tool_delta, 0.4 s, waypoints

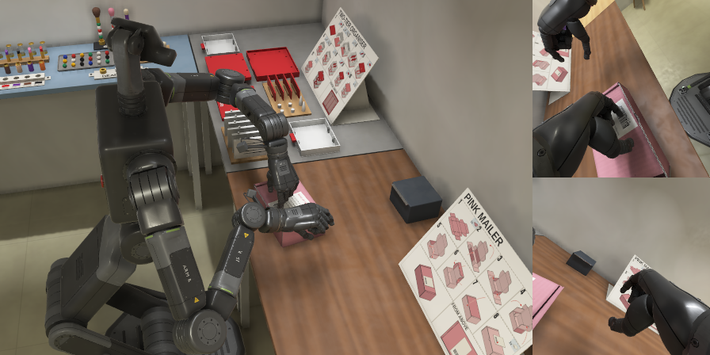R 154 1137 1131, 56 82 15, 79 -58 21, 33, tips 15 14 124, 15 81 125, 6 44 74, -10 40 66, -21 39 60. L 39 1193 1318, -10 97 22, -42 -24 88, 30, tips 15 -16 124, 15 -78 126, 6 -44 75, -10 -41 66, -21 -39 59. Base. Camera 2088, 1 65 76, 100 -1 0

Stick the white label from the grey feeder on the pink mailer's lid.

R501499499t500500500i500500500m500500500r500500500l500500500 L504521485500500500499t500501500i500500500m500500500r500500501l500500500
